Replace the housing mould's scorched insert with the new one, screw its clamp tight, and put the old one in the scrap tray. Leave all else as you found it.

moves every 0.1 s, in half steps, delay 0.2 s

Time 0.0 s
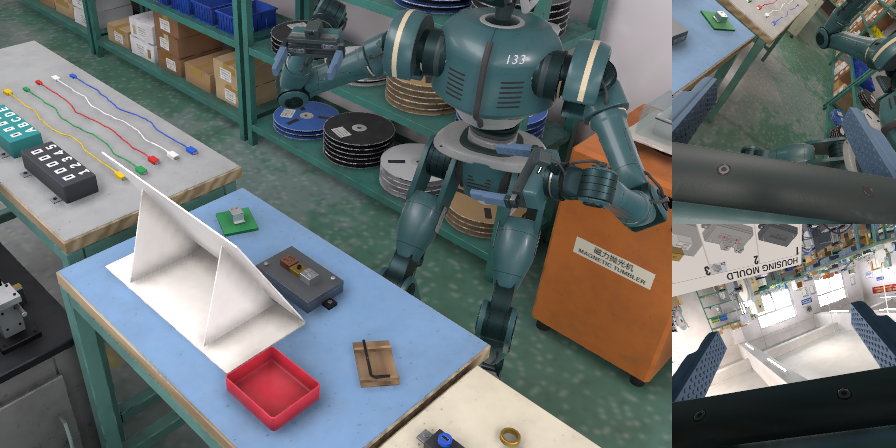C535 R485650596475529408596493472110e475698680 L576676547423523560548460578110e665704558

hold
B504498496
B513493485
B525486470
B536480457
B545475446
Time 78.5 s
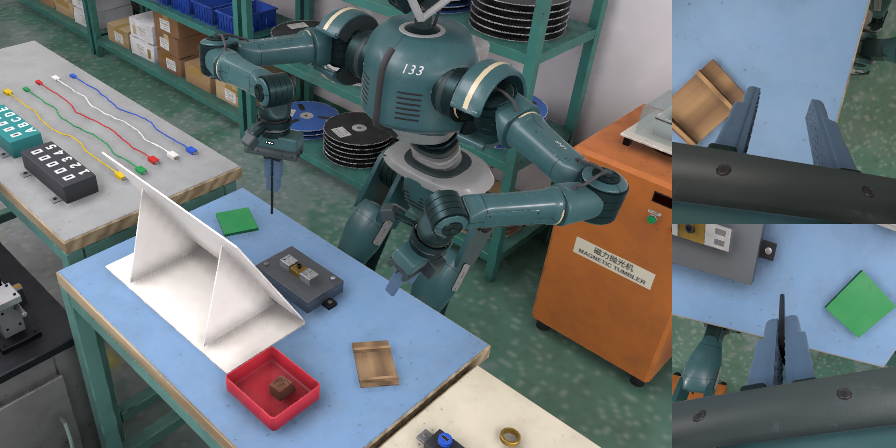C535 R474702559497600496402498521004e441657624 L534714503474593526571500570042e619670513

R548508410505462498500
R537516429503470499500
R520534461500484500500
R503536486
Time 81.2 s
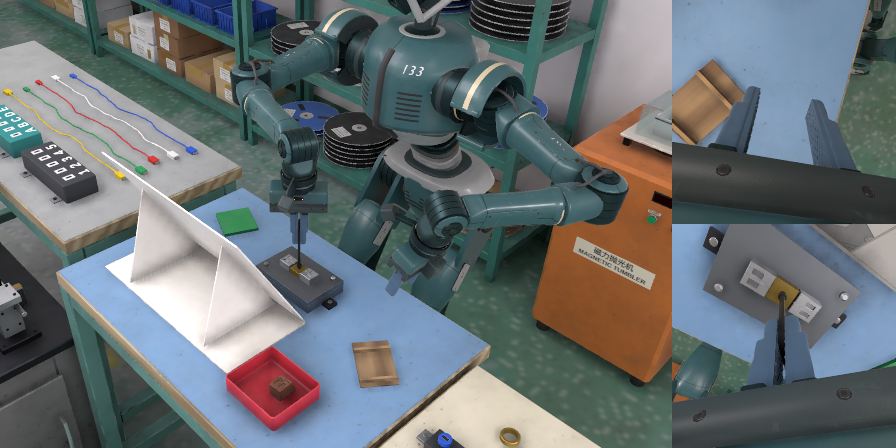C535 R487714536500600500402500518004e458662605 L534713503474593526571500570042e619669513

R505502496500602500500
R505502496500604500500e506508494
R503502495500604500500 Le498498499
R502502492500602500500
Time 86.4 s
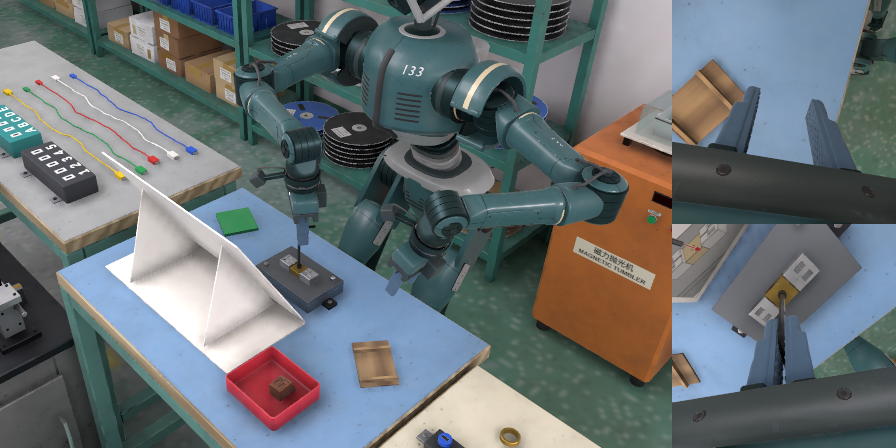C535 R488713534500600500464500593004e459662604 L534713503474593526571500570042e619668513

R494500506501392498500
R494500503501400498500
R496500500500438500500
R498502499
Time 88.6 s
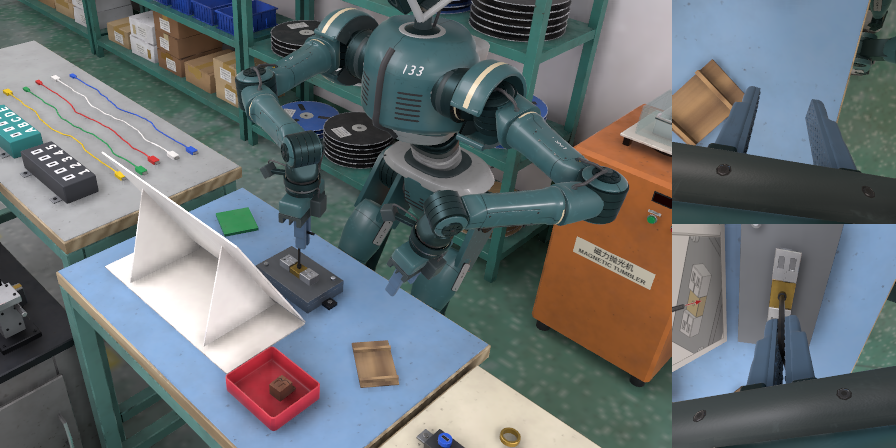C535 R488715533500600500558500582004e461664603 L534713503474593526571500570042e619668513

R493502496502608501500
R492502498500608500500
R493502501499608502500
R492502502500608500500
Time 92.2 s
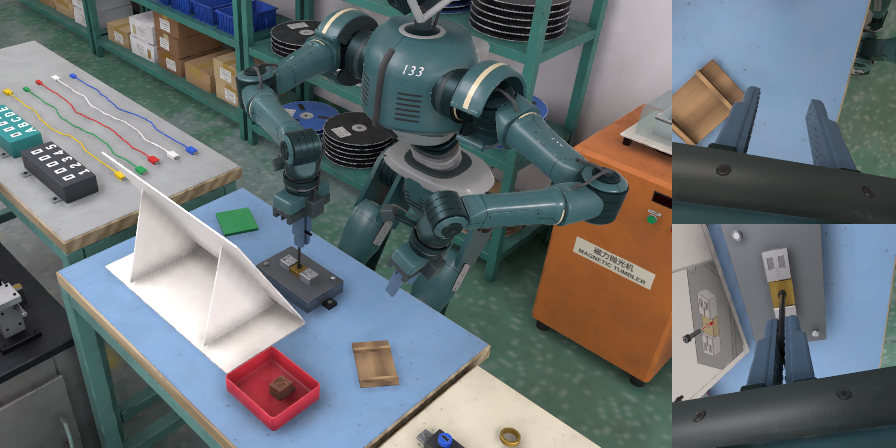C535 R488713533500600500551500586004e460663603 L534713503474593526571500570042e619668513

R499500506500392500500
R498500508500394500500
R498500508500394500500
R495500504501394498500
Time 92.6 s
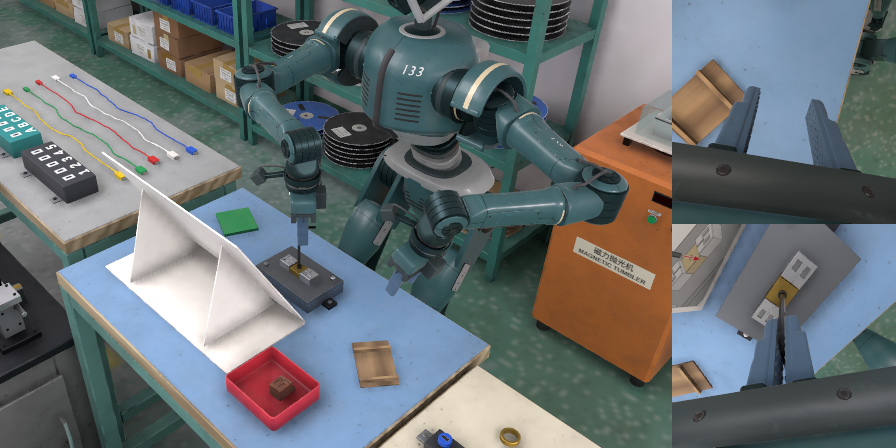C535 R488713534500600500473500596004e459663604 L534713503474593526571500570042e619668513

R494500503501394498500
R494500503500400500500
R496502503500436500500
R499504502
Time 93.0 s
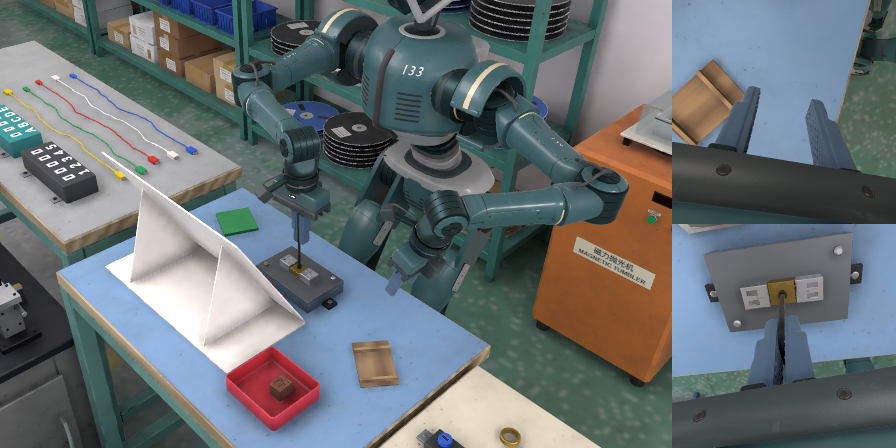C535 R487713535500600500412500548004e458662605 L534713503474593526571500570042e619668513

R500508500
R500510500
R500508500500500500500
hold
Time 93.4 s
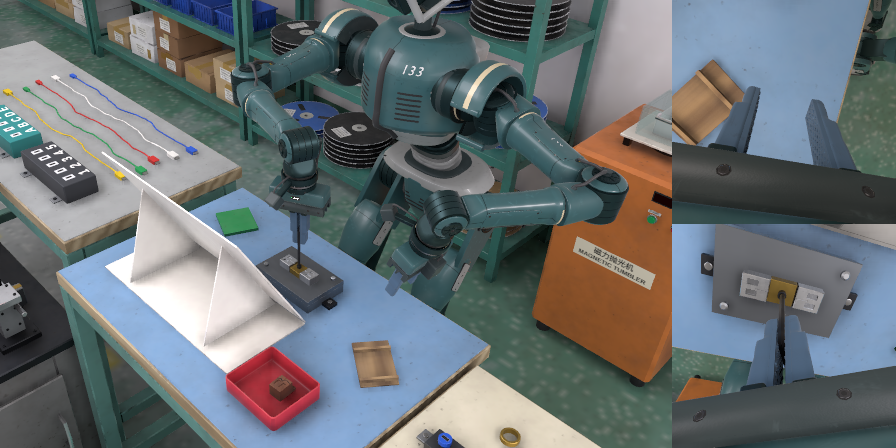C535 R487715536500600500405500531004e458663605 L534713503474593526571500570042e619668513

hold
R503502499500546500500
R505502498500592500500
R506502497500608500500
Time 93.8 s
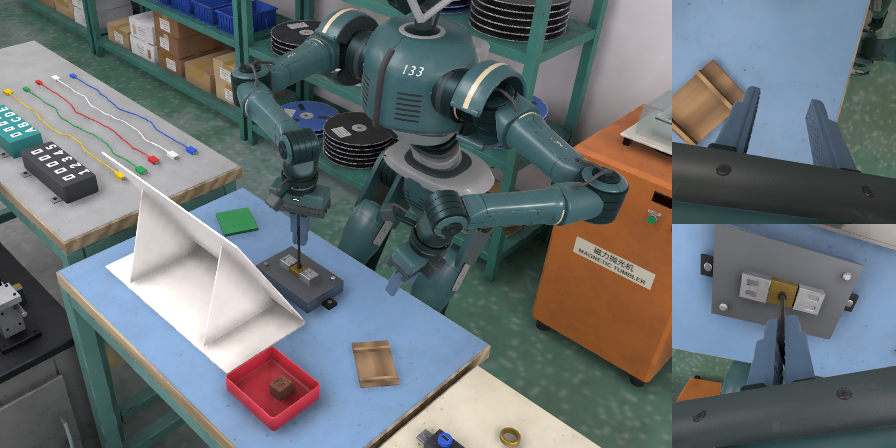C535 R487715536500600500410500543004e458663605 L534713503474593526571500570042e619668513

R506502494502608501500
R504502493502608501500
R501502494500608500500
R499502493500610500500e505512498
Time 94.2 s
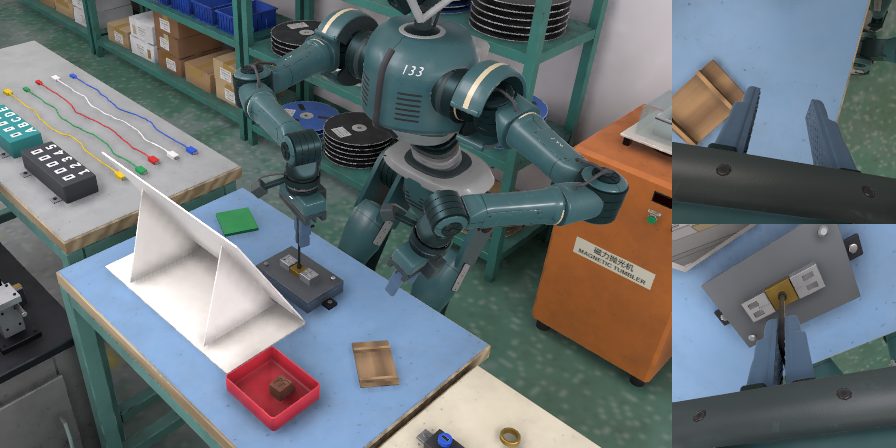C535 R488715534500600500469499595004e460663604 L534713503474593526571500570042e619668513

R499502493500610500500 Le500500500
R498502495500610500500
R497502494500608500500
R496502495502608501500
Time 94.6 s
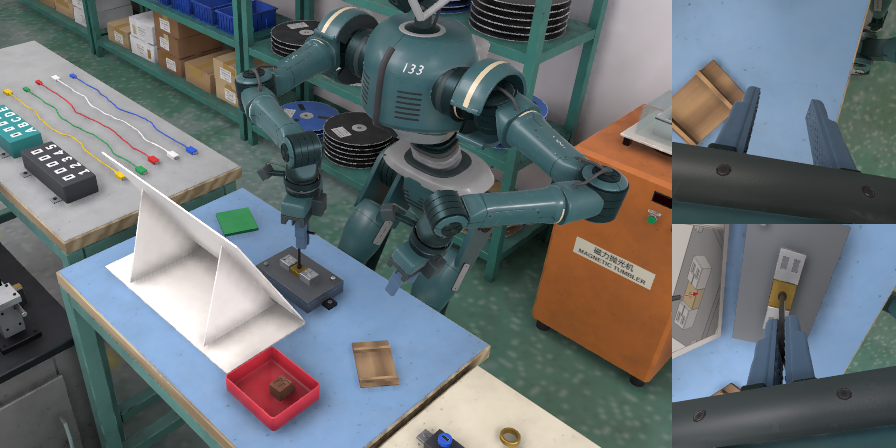C535 R488715533500600500549500587004e461665603 L534713503474593527571500570042e619668513

R495502497502608501500
R494502499500608500500
R494502499500608500500
R493502501502610501500
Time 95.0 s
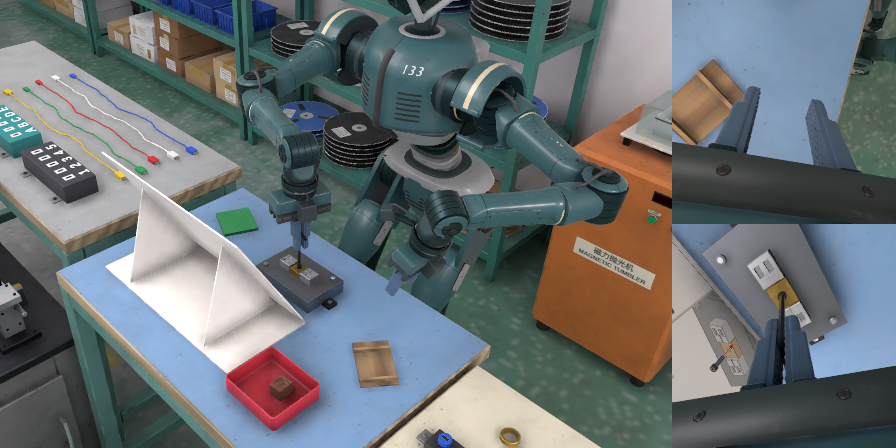C535 R487715532500600500597500524004e461666603 L534713503474593526571500570042e619668513

R493502501502608501500
R494502503502608501500
R495502504500608500500
R494502506500608500500
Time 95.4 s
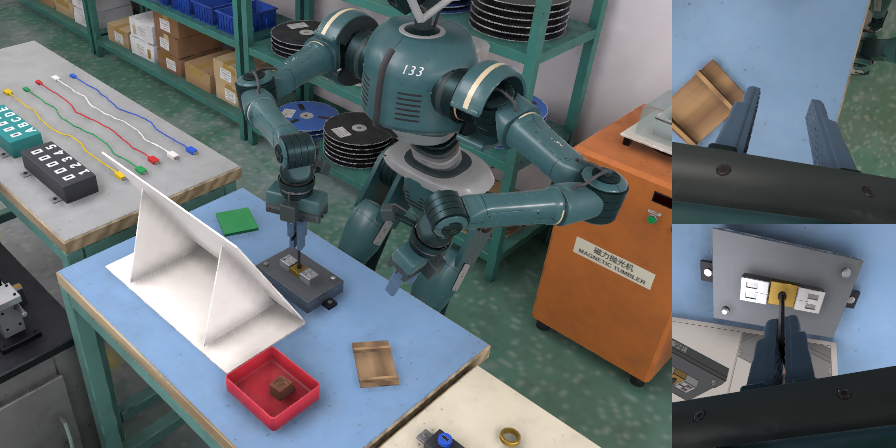C535 R485715532500600500584500445004e461666603 L534713503474593526571500570042e619668513

R496502507502610501500
R498502508502610501500
R499502506502608501500
R501502507500608500500
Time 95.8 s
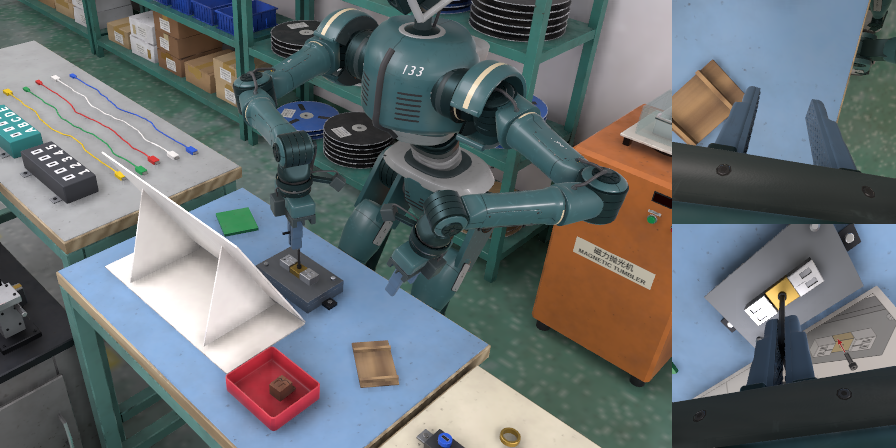C535 R484715533500600500517500401004e459667604 L534713503474593526571500570042e619668513

R502502508500610500500
R503502506500610500500
R504502505500600500500
R501496503
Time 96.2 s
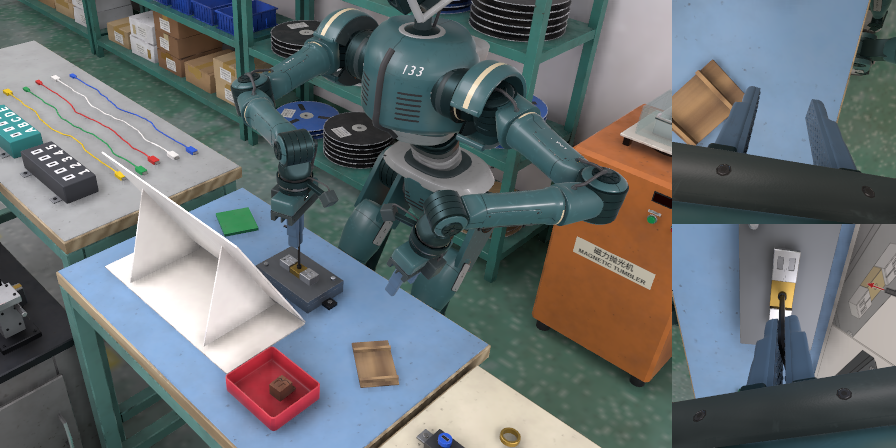C535 R485715535500600500439500421004e458668605 L534713503474593526571500570042e619668513

R500490500501498498500
R497490496501446498500
R497494494500410500500
R497498494500396500500
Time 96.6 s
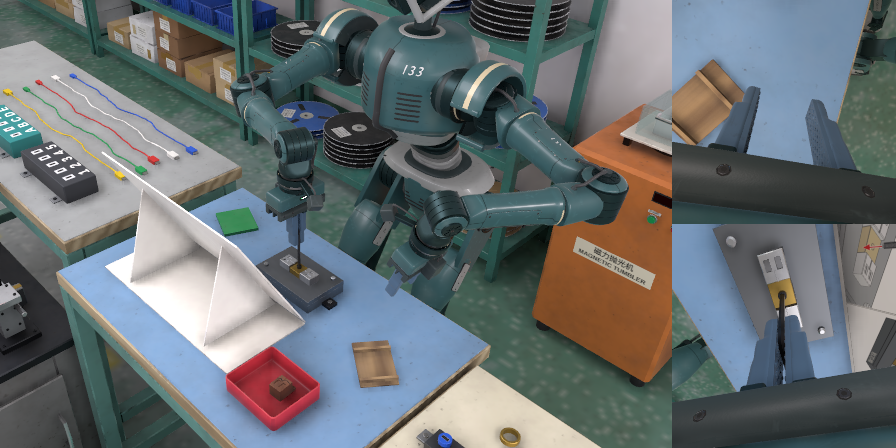C535 R485714535501600500435501424004e458668605 L534713503474593526571500570042e619668513

R498500495500394500500
R499500493498394499500
R502500492498392499500
R504500493498392499500
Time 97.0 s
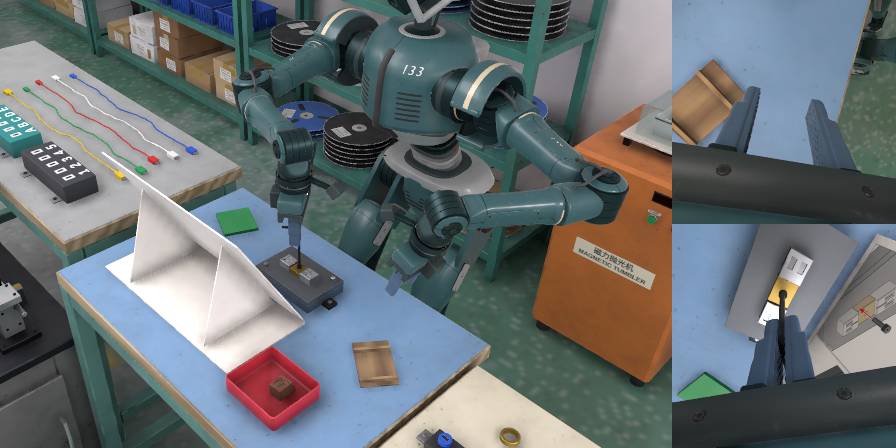C535 R484714534500600500508500400004e459666604 L534713503474593526571500570042e619668513

R504500493500392500500
R503500495500392500500
R505500496500394500500
R505500498498394499500
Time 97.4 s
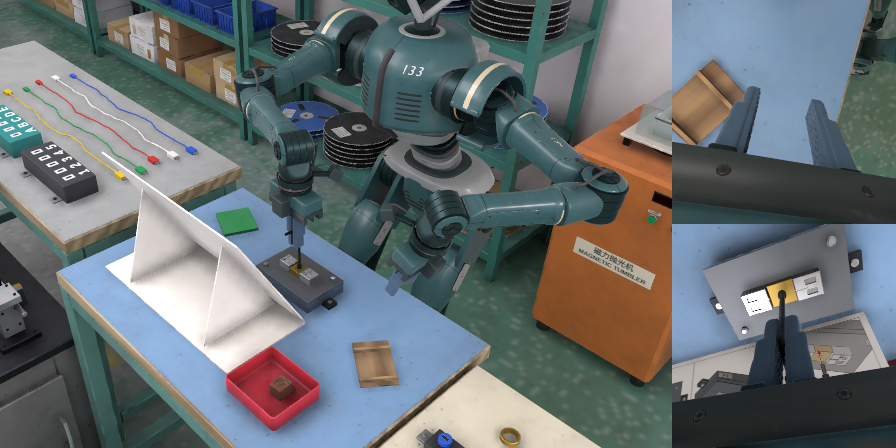C535 R485714532500600500578500438004e461665603 L534713503474593526571500570042e619668513

R507500499498394499500
R507500499500394500500
R509498500500392500500
R508500502501392498500
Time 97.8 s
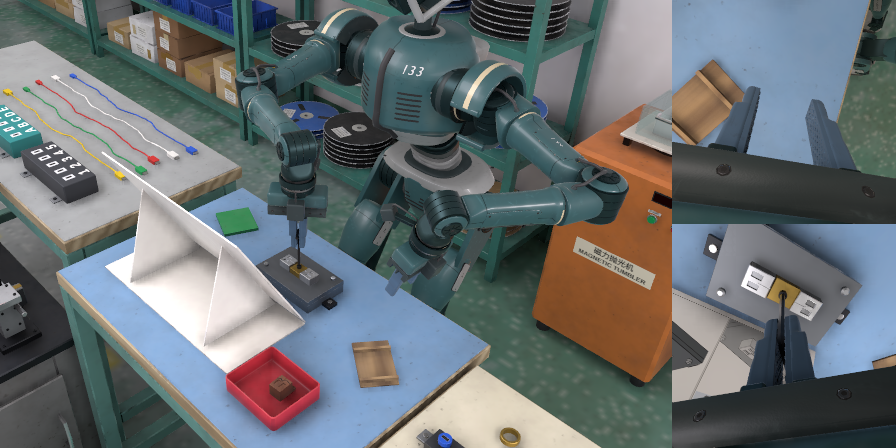C535 R486714532500600500599500512004e461664603 L534713503474593526571500570042e619668513

R504500505501394498500
R504500505500394500500
R503500506498392499500
R502500508501394498500
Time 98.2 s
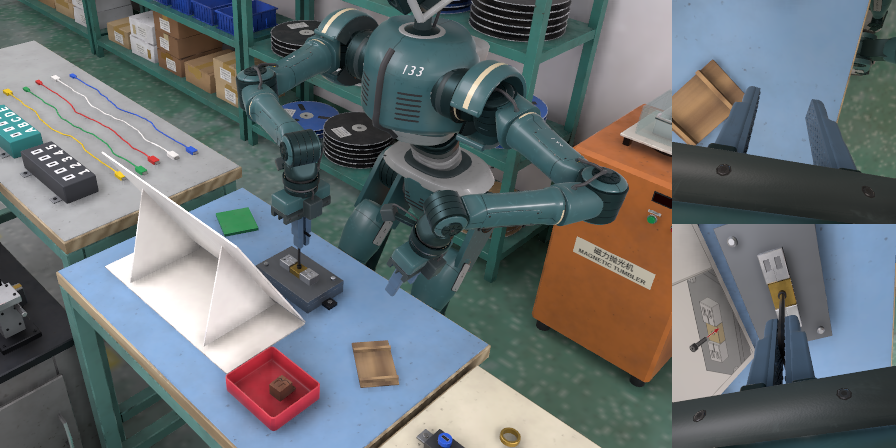C535 R488714533500600500559500580004e461663603 L534713503474593526571500570042e619668513

R501500507501394498500
R499500506500392500500
R498500508500392500500
R498500508500394500500
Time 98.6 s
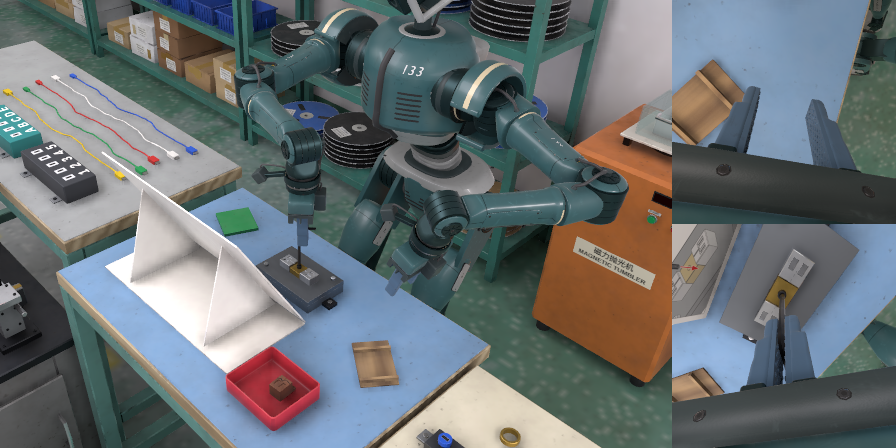C535 R488714534500600500483500598004e460663604 L534713503474593526571500570042e619668513

R497500505500394500500
R495500504501394498500
R494500503501400498500
R495500502500438500500
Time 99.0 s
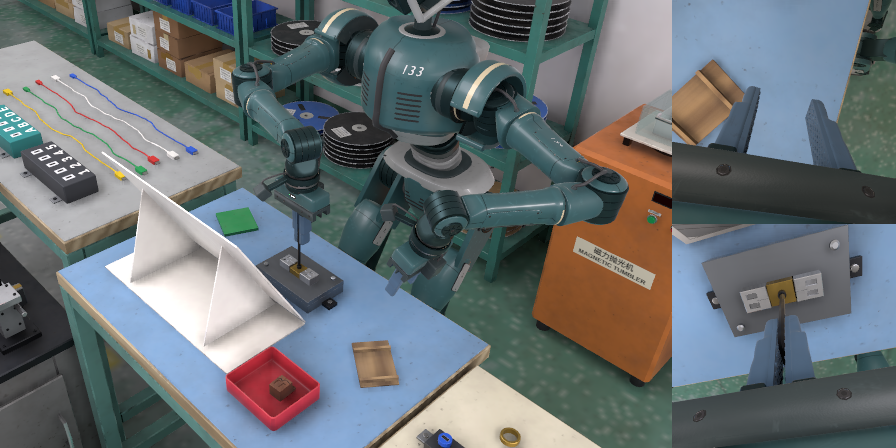C535 R487714535500600500417500556004e458662605 L534713503474593526571500570042e619668513

R500502500500478500500
R500506500
R500510500
R500508500
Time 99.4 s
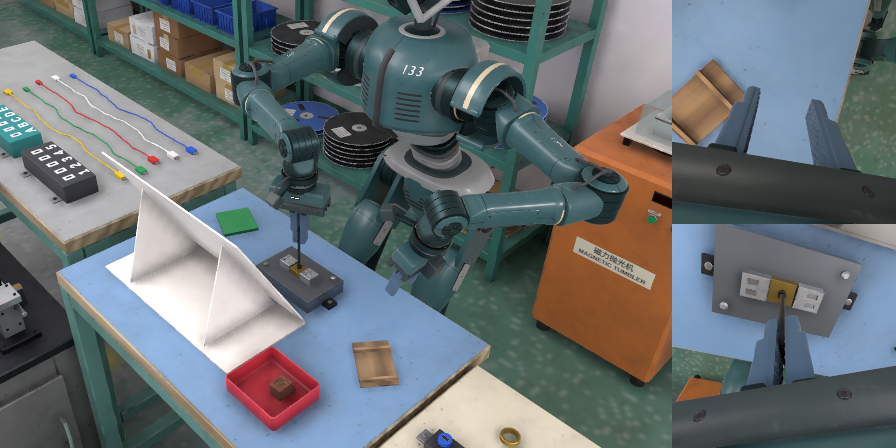C535 R487714536500600500405500531004e458662605 L534713503474593526571500570042e619668513

hold
hold
R503502499500546500500e501508498
R505502498500592500500 Le500500500
R505502496502608501500e506506497
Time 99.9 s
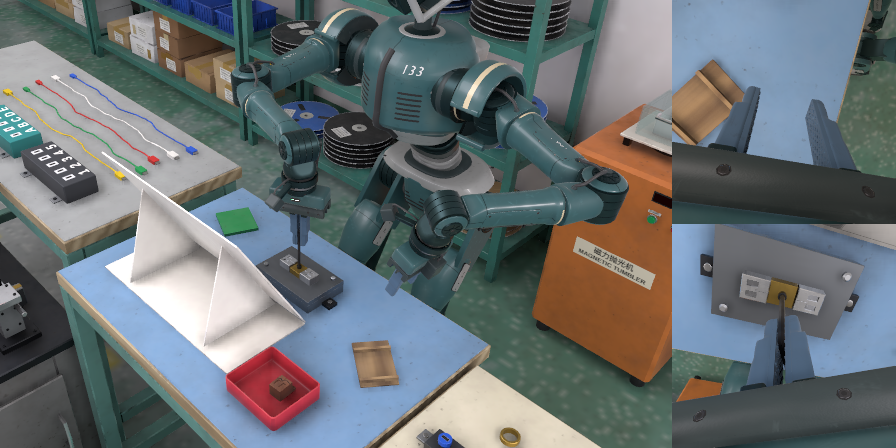C535 R487715536500600500406500535004e458663605 L534713503474593526571500570042e619669513

R506502494502608501500
R504502493500608500500
R501502494500608500500
R501502494500610500500
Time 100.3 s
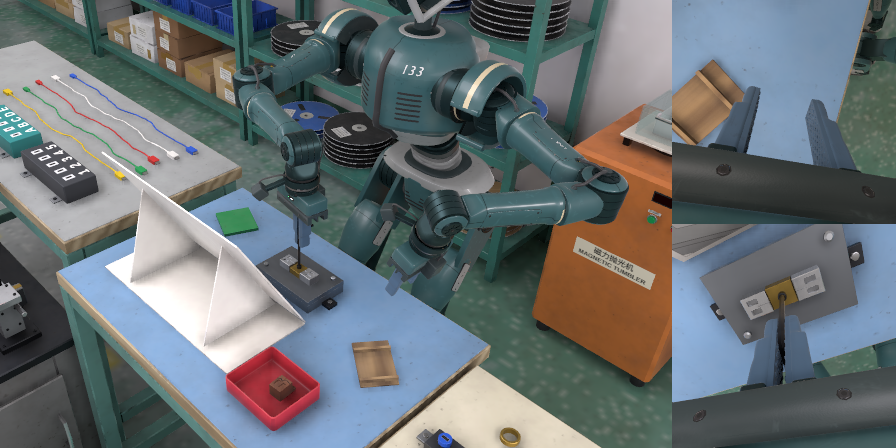C535 R488715534500600500460500592004e460664604 L534713503474593526571500570042e619668513

R499502493499610502500
R497502494500610500500
R497502494500608500500
R496502495502608501500
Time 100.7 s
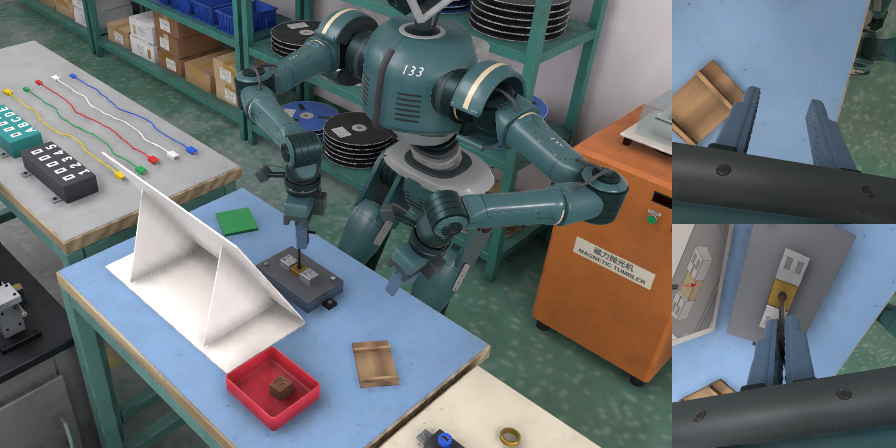C535 R488715533500600500540500592004e461664603 L534713503474593526571500570042e619668513

R496502495502608501500
R493502496500608500500e500508500
R494502499499608502500e499514502
R493502501499608502500
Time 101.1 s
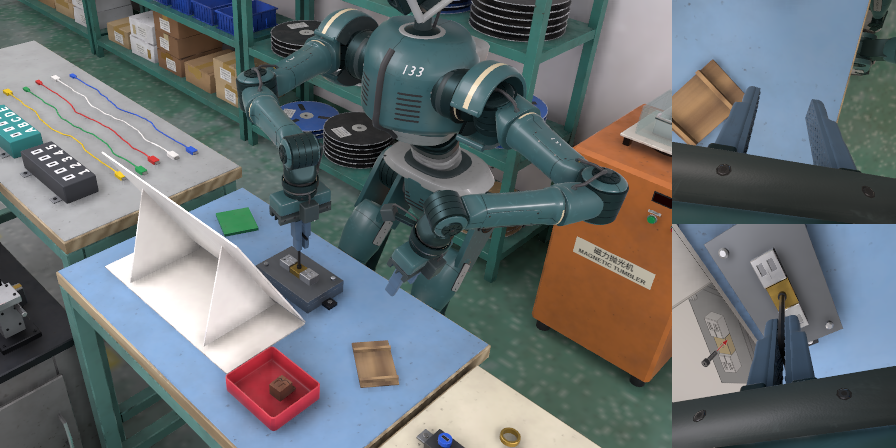C535 R487715532500600500594500533004e461665602 L534713503474593526571500570042e619669513

R493502501500608500500
R494502503500610500500
R494502503502610501500
R494502506502608501500
